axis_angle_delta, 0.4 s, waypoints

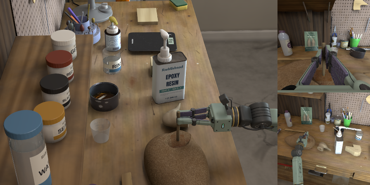R 763 -263 1054, 100 -2 -2, -2 -100 0, 9. Base. Camera 971 848 1980, -5 -80 -59, -100 7 0

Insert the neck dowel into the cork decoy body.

position: -0.3 0.0 -0.1; rotation: -0.23 -0.97 0.06 0.8; gripper: 0.0
base: 0.0 0.0 0.0
